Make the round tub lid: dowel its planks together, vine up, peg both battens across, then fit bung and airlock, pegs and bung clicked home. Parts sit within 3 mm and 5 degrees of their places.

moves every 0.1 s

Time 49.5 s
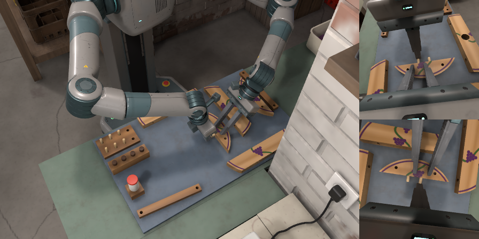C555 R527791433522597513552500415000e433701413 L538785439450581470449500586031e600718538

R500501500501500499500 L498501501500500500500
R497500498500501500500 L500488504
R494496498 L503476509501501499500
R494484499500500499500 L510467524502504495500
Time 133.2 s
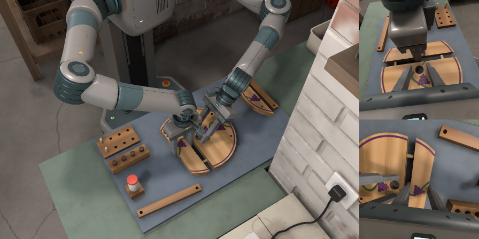C555 R503791422498600498415497447055e428687414 L517785432451581469447500585050e590715526

R505500502
hold
hold
hold
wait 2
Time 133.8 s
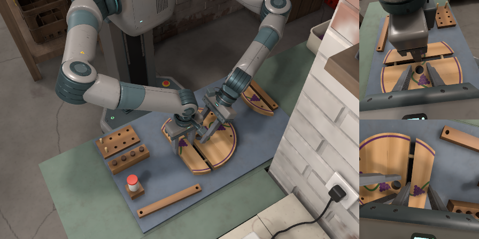C555 R503791423497600498416497446055e429687414 L517785432451581469447500585050e590715526

R501501500500501499510
R501501500500501499504
R500501499
hold
hold
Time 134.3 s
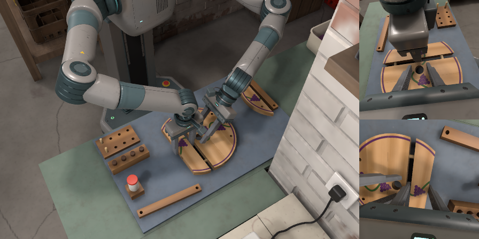C555 R504791423498600498415498447059e429687414 L517785432451581469447500585050e590715525

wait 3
R499500499501500499500
R500497500507500491500
R500493500513500482500
R500491500517500475500
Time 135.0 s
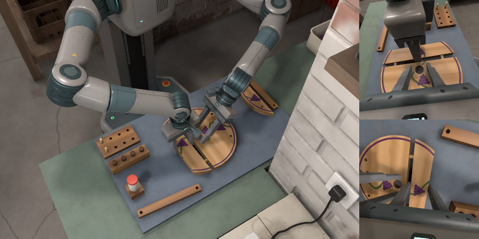C555 R504790423510599507416512447060e422689413 L517785432450581469447500585050e590715525

R500491499517500473505
R504493500512500480500
R508496502
R512498505
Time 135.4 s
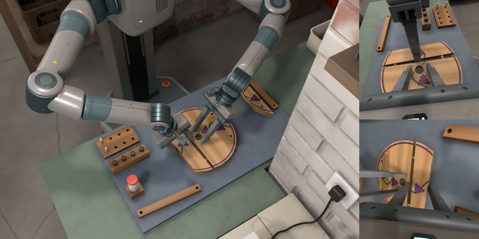C555 R505787424530593519421535450065e405696414 L517785432451581469447500585050e590715526

R513500507501500498500e509497499
R512500507501500498500e508497499
R510499507501499497500
R508499505
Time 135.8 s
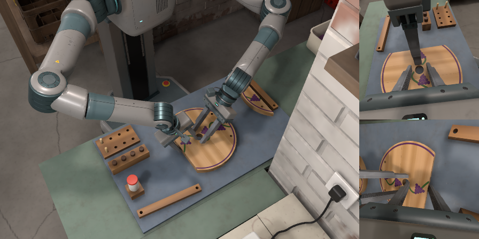C555 R508787425531593519422537450066e407695413 L517785432451581469447500585050e590715525

hold
hold
hold
R507499504502500497500
hold
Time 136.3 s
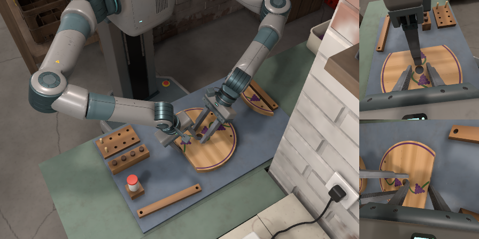C555 R508787425531593519422536450066e408695413 L517785432451582469447500585050e590715525

hold
R504500502501500499500
R500500500500500500500
R499499498
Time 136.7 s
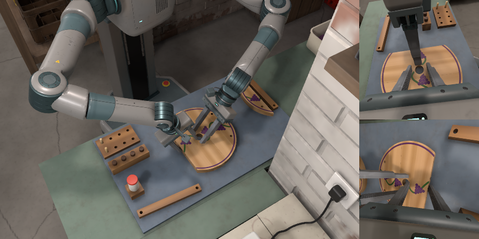C555 R508787425530594519421535450065e408695413 L517785432451581469447500585050e590715525

R497496498501500500500 L494523503
R497484498 L496513502501500500500
R496472498501499500500 L498501501500500500500
R488464498502496503500 L496490501
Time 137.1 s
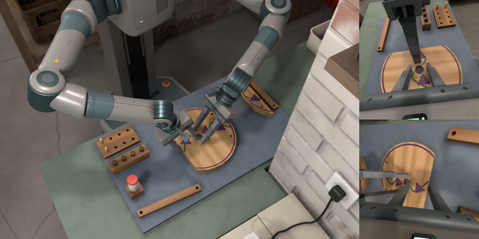C555 R507783425530593519421536450065e406694414 L517785432451581469447500585050e591715526

R477463498504491506497 L491481501500500500497
R458471498506484512500 L481477501
R443482498508477517493 L474481502500500500494
R432492497508471522500e509495499 L469492502
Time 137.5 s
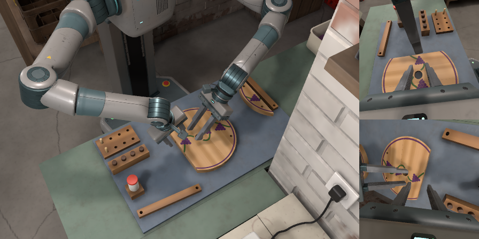C555 R496774423516595528426530440056e402690415 L512780431451581469447500585041e590711524

R427498496508468524493e513493499 L468502502500500500493
R424500495506467526500 L472510502
R424499495504466526494 L478515502500500500496
R425499495502466526500 L487515502
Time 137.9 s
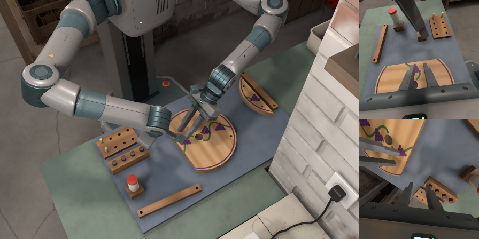C555 R472773422480592534445518418043e405688415 L503782431451581469447500585030e586711520

R428499495500467525494 L493514502
R433500495499469524500 L496514501500500500500
R439501495497471521495 L496516502501500500500
R447505496497474518500e505501499 L496519503502500499500
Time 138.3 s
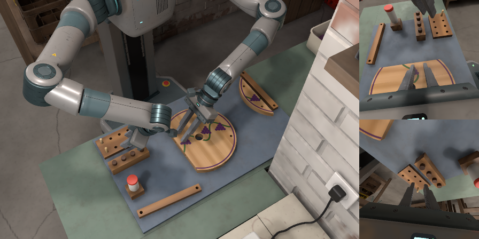C555 R449773420447582520474507404032e406687415 L501785431451581469447500585029e584713519

R455510496497478516497e505501499 L495524503
R464514496497482513500e506506498 L495525503
R473515496497486510500e505508498 L495525503503501499500
R481513497498490506500e503506499
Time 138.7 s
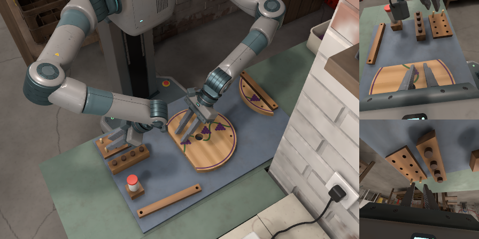C555 R436776419432573504496501400029e407688414 L501785431451581468446500584029e584714519

R487510498499493504500e502506499
R493506498e502502500
R496503499500498501497e502501500
Re501501500
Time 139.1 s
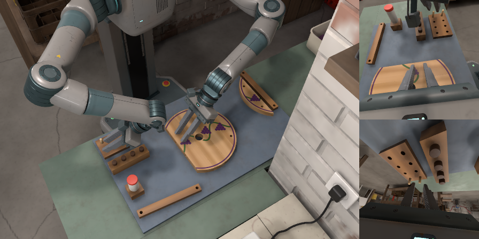C555 R433779419429571499502500400027e407689414 L501785431451581469447500585029e584714519

R500500499500500500500
hold
hold
hold
R499509499
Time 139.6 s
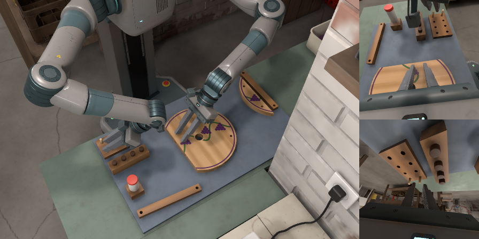C555 R433779419429571499502500400026e407689414 L501785431451581469447500585029e584714519

R498516498
R498519498
R499516498
R500510499
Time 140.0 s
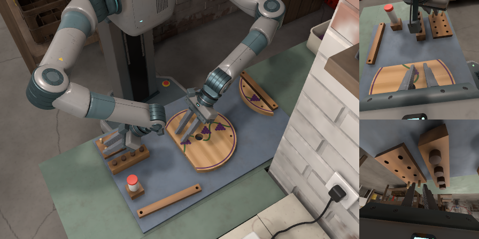C555 R433784418429570499502500400026e408692414 L501785431451581469447500585029e584714519

R500505500500500500475
hold
hold
hold
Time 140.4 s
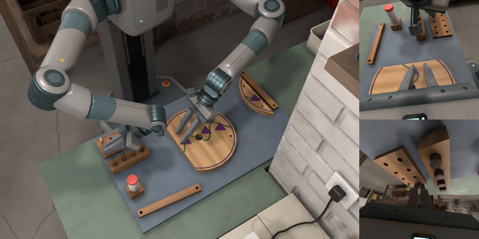C555 R433785419429570499502500400009e409693413 L501785431451581469447500585029e584714519

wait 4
R499498499
R499487499
R500473499500500499500
R503460499500500497500
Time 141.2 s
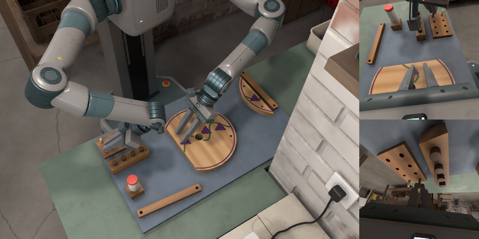C555 R433780419430571498502500400009e407691414 L501785431451581469447500585029e584714519

R508456499501498494500e483474506
R517466500501495486500e478476508
R527482502502492479500e473486507
R537499503503490470500e465498508
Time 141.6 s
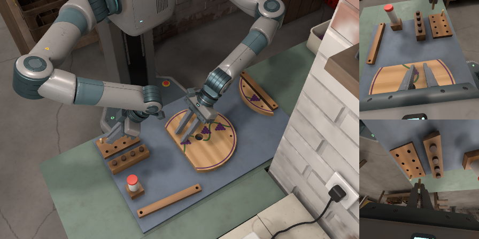C555 R439770419443582495508500400009e400684416 L501785431451581469447500585029e584714518

R544509503505488464500e458505510
R549514504506487461500e452513511
R551515504508486459500e450520513
R552516504510486459500e450525514
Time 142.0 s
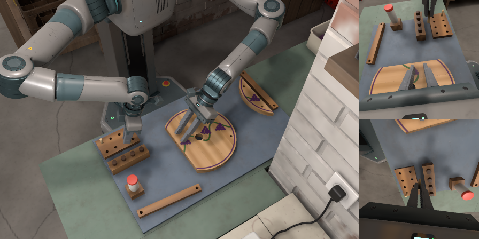C555 R455774421483598497523501403009e386687419 L501785431451581469447500585029e584714519

R552517504512486459500e453527515
R552517504513486460500
R551516504514486460500
R548515503514487463500
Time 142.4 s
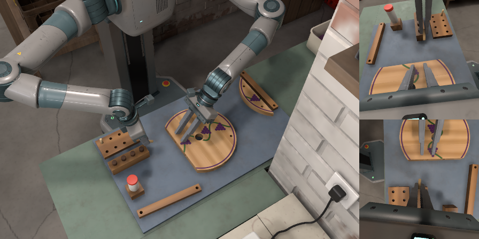C555 R472779423526596513539502408009e373695423 L501785431451581469447500585029e584714519

R544513502515489466500
R540514501514490470500
R535515501513492474500
R528518500510494479500
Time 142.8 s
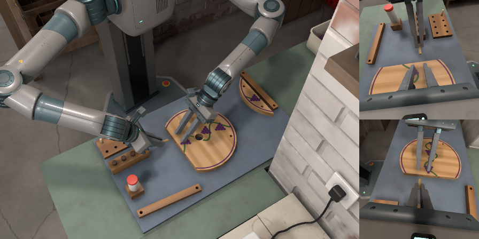C555 R485783424552579531550501414009e371704424 L501785431451581469447500585029e584714519

R521520499508496484500
R513519499505497490500
R507516499
R503511500501499498500
